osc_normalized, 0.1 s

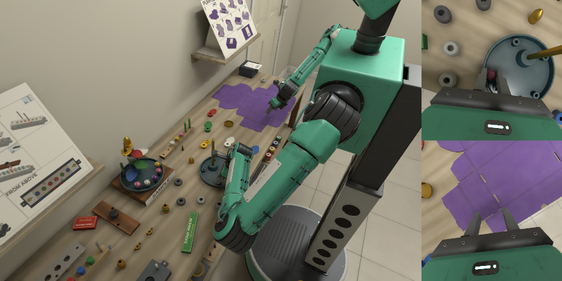R 383 -355 81, 38 -18 -91, -43 -90 0, 50. L 419 211 46, 42 9 -90, 21 -98 -1, 23. Base. Camera 73 889 975, 37 -64 -67, -87 -50 0

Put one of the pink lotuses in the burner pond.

[0.000, 0.000, 0.000, 0.000, 0.000, 0.000, 0.09, 0.000, 0.000, 0.000, 0.000, 0.000, 0.000, 0.32, 0.000, 0.000, 0.000]
